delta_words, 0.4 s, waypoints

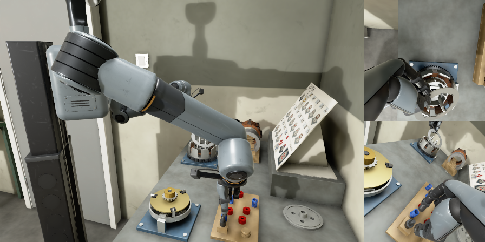R 115 430 573, 0 100 0, 18 0 98, 13, tips 17 26 124, 25 67 125, 6 43 75, -13 40 67. L 74 387 1104, 38 51 -77, 16 -86 -49, 0, tips 16 -41 122, 24 -53 124, 6 -52 124, -13 -42 57. Base. Camera 524, 0 30 95, 100 1 0

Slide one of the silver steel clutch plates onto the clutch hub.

R right 0 open 1t500500500i500500500m500500500r500500500 L left 1 down 30 away 2 tipaway 0t504476489i499514494m500513493r500499499 B500500500
